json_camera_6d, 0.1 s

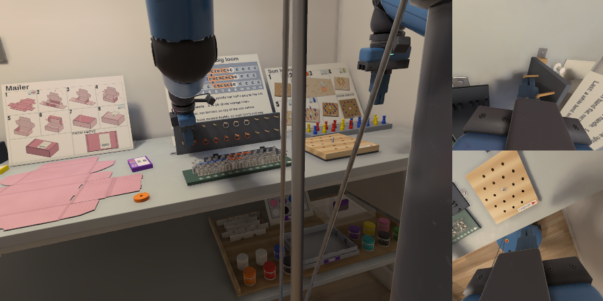R 380 -131 638, 8 91 42, 100 -7 -4, 2. L -124 -32 846, 2 75 67, -30 -63 71, 2. Base. Camera 250, -8 -96 -28
{"right": {"position": [0.380, -0.131, 0.638], "rotation": [0.008, -0.417, 0.909, 0.996, -0.074, -0.042], "gripper": 0.002}, "left": {"position": [-0.124, -0.032, 0.846], "rotation": [-0.954, 0.209, -0.213, -0.298, -0.633, 0.714], "gripper": 0.002}, "base": [0.000, 0.000, 0.000]}

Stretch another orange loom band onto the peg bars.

{"right": {"position": [0.380, -0.131, 0.638], "rotation": [0.008, -0.419, 0.908, 0.996, -0.073, -0.042], "gripper": 0.006}, "left": {"position": [-0.124, -0.031, 0.844], "rotation": [-0.954, 0.209, -0.214, -0.298, -0.631, 0.716], "gripper": 0.006}, "base": [0.000, 0.000, 0.000]}
